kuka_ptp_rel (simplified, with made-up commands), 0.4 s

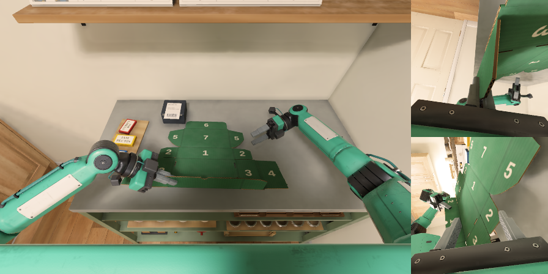R joints 46 32 -52 52 126 -95 159, 611 -208 974, -36 89 -29, 19 -24 -95, 71. L joints 17 50 -39 130 82 -62 139, 384 102 1052, -2 -77 -64, 100 -3 0, 3. Torso joints 809. Base. Head 0 52. Camera 131 0 1593, 62 0 -79, 0 -100 0

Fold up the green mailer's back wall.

R: PTP_REL {A1 1.43, A2 -4.43, A3 0.07, A4 -10.93, A5 1.40, A6 -3.24, A7 -0.01}
L: PTP_REL {A1 1.15, A2 0.25, A3 0.68, A4 1.25, A5 0.68, A6 -0.97, A7 1.73}
L: GRIP(0.0)
